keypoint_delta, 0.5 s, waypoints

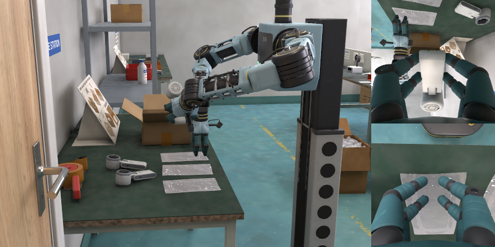R 56 559 1725, -1 100 0, 11 0 -99, 15, tips 19 -16 131, 19 16 131, -19 16 131, -19 -16 131. L -26 342 1459, -23 50 83, -96 0 -27, 30, tips 19 22 130, 19 -25 131, -19 -25 131, -19 22 130. Base. Camera 1328, 0 25 97, 100 1 0

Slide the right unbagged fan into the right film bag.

R500508500499500505500500496t500500500i500500500m500500500r500500500 L500500500515499504486499496t500469486i500548468m500547470r500456471 B500500500
